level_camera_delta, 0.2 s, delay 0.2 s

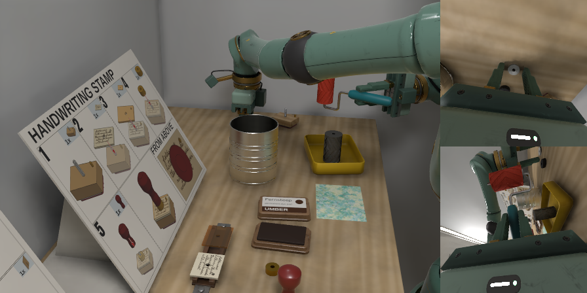R 318 416 1140, -96 0 -29, -1 100 1, 21. L 57 527 1186, 0 100 -1, 27 1 96, 39. Base. Camera 1361, -1 43 90, 100 1 0

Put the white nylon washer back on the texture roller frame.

R500500500500500500479 L500500500500500500461 B500500500
